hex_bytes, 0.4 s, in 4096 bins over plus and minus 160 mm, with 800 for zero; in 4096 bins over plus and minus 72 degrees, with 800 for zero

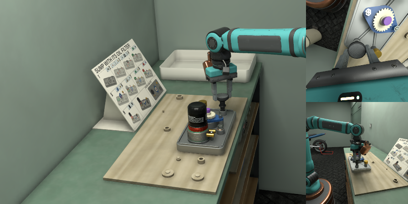R 206 664 1483, 0 100 0, -96 0 -29, 50. Camera 788, -4 41 91, 100 10 0

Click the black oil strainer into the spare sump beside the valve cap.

7FC7F783A801811800A32
